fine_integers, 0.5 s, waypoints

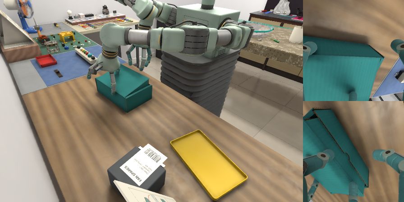R 417 -50 129, 22 2 -98, -59 80 -11, 74, tips 0 -45 147, 39 22 147, -40 23 147. L 596 -56 102, 4 -37 -93, 79 -56 25, 135, tips 0 76 147, 62 -40 147, -66 -39 146. Base. Camera 874 622 512, -50 -63 -60, -79 62 1
41745,-5021,12897,-9214,27765,-681,7435,0,-4490,14710,3897,2218,14654,-3985,2254,14682,59592,-5571,10216,24888,12372,-1853,13536,0,7616,14677,6239,-3994,14728,-6606,-3918,14593,0,0,0

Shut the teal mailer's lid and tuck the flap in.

44882,-4544,10867,-9938,29070,-148,7416,0,-4495,14697,3928,2224,14658,-3881,2239,14679,60545,-4862,12521,24903,12421,-1734,13149,0,7414,14677,6395,-3723,14643,-6071,-3658,14729,0,2,3
